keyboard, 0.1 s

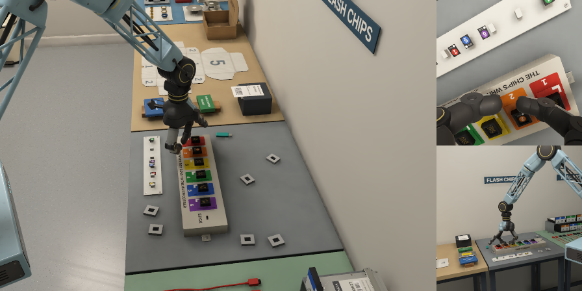R -110 833 1043, 0 100 0, 37 0 93, 17, tips 0 -21 158, 30 124 157, 0 19 160, -30 123 158. Camera 899, 1 62 78, 100 -1 0

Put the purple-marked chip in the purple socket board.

> a9 s1 q10 x1
